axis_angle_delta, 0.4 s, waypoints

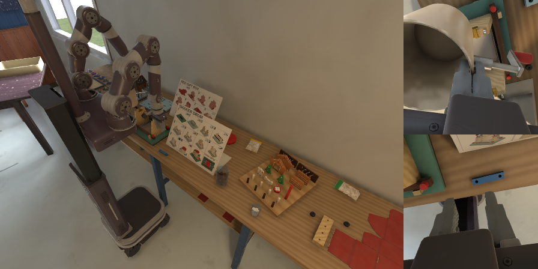R 300 -147 176, 0 0 -100, 1 -100 0, 36. L 356 168 313, 0 1 -100, 88 -47 -1, 6. Base. Camera -279 -1008 993, 56 50 -65, 67 -75 0

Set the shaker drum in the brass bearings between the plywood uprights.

right position: 0.0 0.0 0.1; rotation: 0.03 1.00 0.03 0.7
left position: 0.1 -6.4 0.1; rotation: -0.01 0.02 -1.00 25.3; gripper: 0.0
base: 0.0 0.0 0.0
